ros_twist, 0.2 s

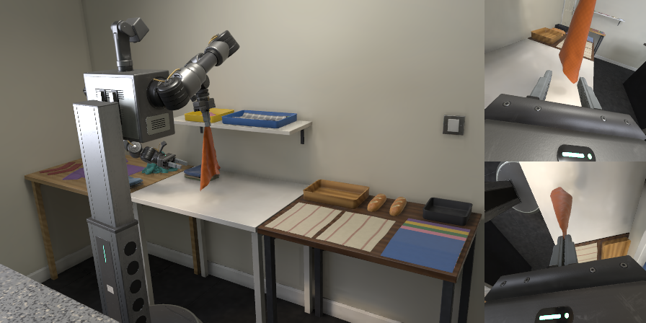R 451 -55 1212, 1 -13 -99, 100 6 0, 2. L 418 124 982, 30 -93 -21, -95 -31 0, 50. Base. Camera -1066 -1552 1645, 73 62 -29, 63 -77 -6

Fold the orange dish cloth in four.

right_twist: {linear: {x: 0.000, y: 0.000, z: 0.000}, angular: {x: 0.00, y: 0.00, z: 0.00}}
right_gripper: {position: 0.000}
left_twist: {linear: {x: 0.000, y: 0.000, z: 0.000}, angular: {x: 0.00, y: 0.00, z: 0.00}}
left_gripper: {position: 0.050}
cmd_vel: {linear: {x: 0.000, y: 0.000}, angular: {z: 0.00}}
